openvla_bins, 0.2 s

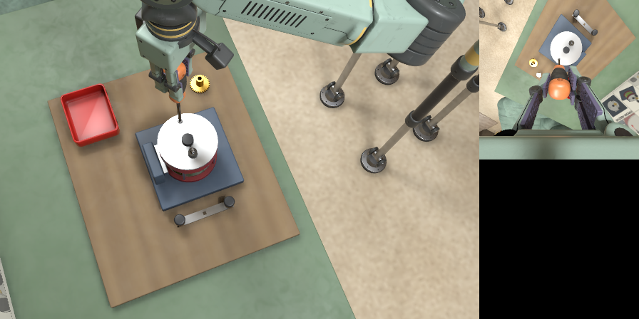R -94 -125 754, -7 32 95, -52 80 -31, 31. Base. Camera 1752, 7 -32 -95

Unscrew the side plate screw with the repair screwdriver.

128 126 128 133 102 50 0 128 128 128
